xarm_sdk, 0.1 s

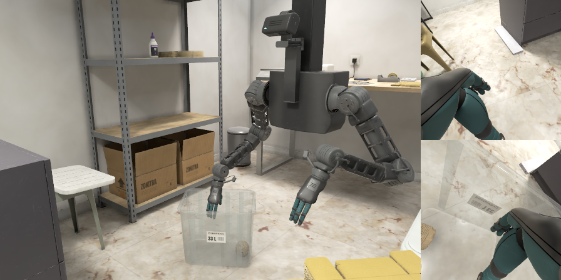R 199 -391 272, -23 -24 -94, 87 38 -31, 96, tips 15 -9 124, 21 102 125, 4 102 125, -12 103 122. L 384 243 557, -20 -33 -92, -96 -13 26, 96, tips 15 12 123, 21 -106 124, 4 -106 125, -13 -107 122. Base. Camera 1374 842 1101, -66 -71 -24, -73 68 -2
right.set_servo_cartesian([199.4, -391.3, 271.7, -161.7, 6.6, 116.0])
right.set_gripper_position(850)
right.move_thumb(14.6, -9.1, 123.9)
right.move_index(21.1, 102.5, 125.3)
right.move_middle(3.6, 102.0, 124.9)
right.move_ring(-12.5, 102.7, 121.7)
left.set_servo_cartesian([383.9, 242.5, 556.8, 164.4, -17.0, -77.8])
left.set_gripper_position(850)
left.move_thumb(15.0, 12.0, 123.1)
left.move_index(21.1, -105.7, 124.2)
left.move_middle(4.0, -106.2, 125.3)
left.move_ring(-12.6, -106.9, 121.5)
base.move(0.0, 0.0, 0.0)

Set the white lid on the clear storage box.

right.set_servo_cartesian([220.7, -401.6, 320.6, -166.7, 9.1, 115.3])
right.move_thumb(14.7, -9.1, 124.1)
right.move_index(21.0, 102.4, 125.3)
right.move_middle(3.7, 101.7, 124.9)
right.move_ring(-12.4, 102.0, 121.6)
left.set_servo_cartesian([394.2, 216.9, 557.6, 161.4, -19.9, -75.3])
base.move(0.1, -0.2, 0.0)
